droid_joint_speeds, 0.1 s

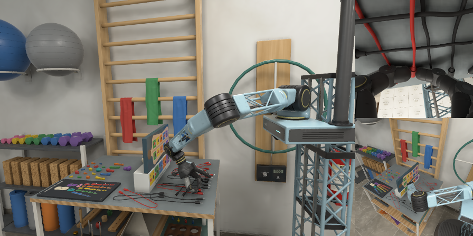R joints -42 90 -59 99 -106 -83 -117, 558 31 807, -50 12 -86, -39 -92 10, 6, tips 0 -17 157, 30 123 158, 0 12 160, -30 124 158. Torso joints 665. Camera 542 1211 1394, 10 -98 -15, -99 -10 -4

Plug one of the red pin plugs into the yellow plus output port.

[-0.01, -0.03, -0.02, 0.03, -0.02, -0.01, -0.01, 1.00, 0.000, 0.010, 0.000, 0.000, -0.020, 0.012, 0.000, -0.010, -0.001, 0.000, -0.018, 0.012, 0.001]
